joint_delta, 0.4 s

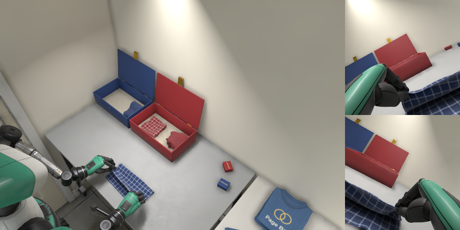R joints 14 51 -57 132 -45 -58 94, 442 -93 53, 64 19 -75, 77 -4 64, 0, tips 14 41 125, 22 48 125, 4 48 126, -12 47 122, -28 49 109. L joints 59 61 -98 131 -40 -64 113, 457 103 61, 62 -24 -74, -76 3 -65, 0, tips 14 -42 125, 21 -52 126, 4 -50 125, -13 -47 122, -27 -49 110. Torso joints 226. Base. Camera 136 -615 1205, 50 47 -73, 68 -73 -1

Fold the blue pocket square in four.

R558494530519662479412500t503523490i498491496m501494497r500501500l500501500 L557505542507662538432500t502478490i500513495m500505497r500499500 B500500500
